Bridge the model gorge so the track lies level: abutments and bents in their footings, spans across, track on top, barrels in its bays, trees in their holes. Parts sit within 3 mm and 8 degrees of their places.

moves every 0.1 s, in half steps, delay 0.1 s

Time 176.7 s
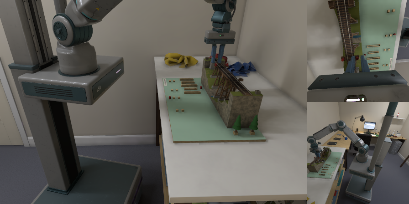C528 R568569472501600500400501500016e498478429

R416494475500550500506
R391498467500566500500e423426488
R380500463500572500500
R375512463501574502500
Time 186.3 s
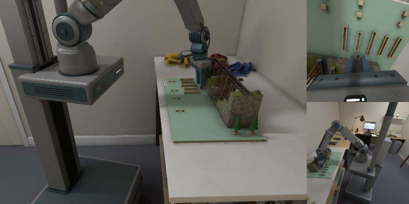C528 R558601485514599504470501595022e503477450

hold
R500506500
R500512500
R500520500
R500522500
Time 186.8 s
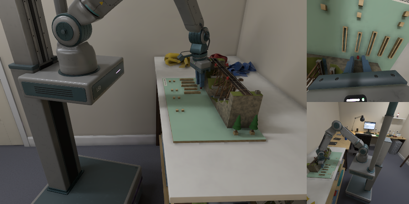C528 R558603485514599504470501595022e504478451

R500516500
hold
hold
R500500500500500500485
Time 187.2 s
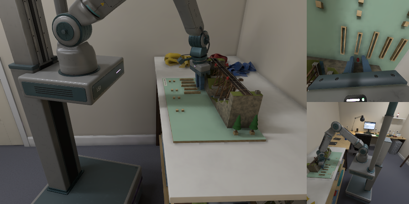C528 R558606485514599504470501595022e505479451

hold
hold
R499500498500500500497
hold
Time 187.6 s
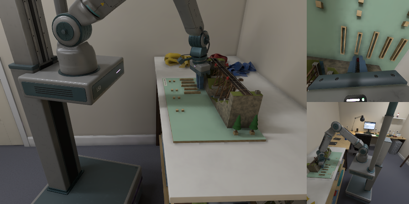C528 R558606485514599504470501595007e505479451

hold
hold
R500490500
R500476500
R500446500e478472482
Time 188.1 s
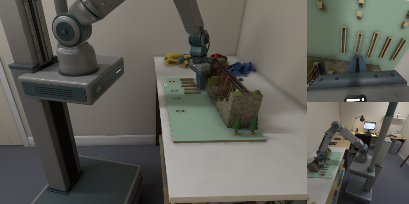C528 R558603485514599504470501595007e503478451

R500420500e466458476
R502400499e456450477
R502396499e452450479
R504396492500502500500e452454479
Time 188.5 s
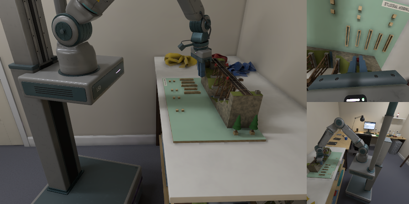C528 R558585485514599504470501595007e495468446

R511404478500504500500
R525428449500508500500
R541456420501512502500
R554480398501516502500
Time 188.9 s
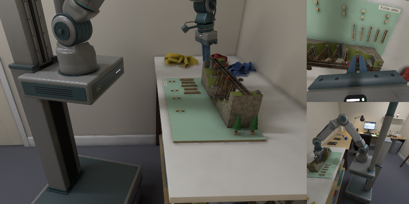C528 R563569476515599503475501597007e489463441

R558494387500516500500
R557500382500518500500
R557502382500518500500
R553506388500516500500e519540454
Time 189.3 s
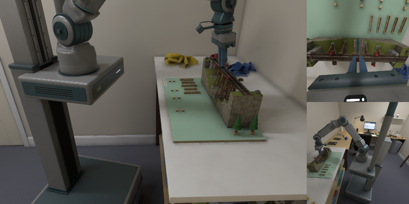C528 R575568452514599502487500599007e491469431

R549508401498514501500e521542460
R535510428499512498500
R521510460
R507506484499502498500
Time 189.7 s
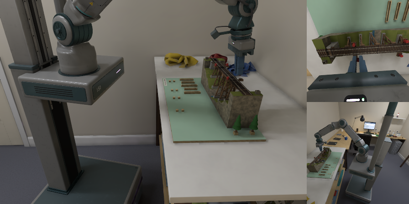C528 R582570436515599500495500600007e494475425

hold
hold
R500500500
hold
R500502500
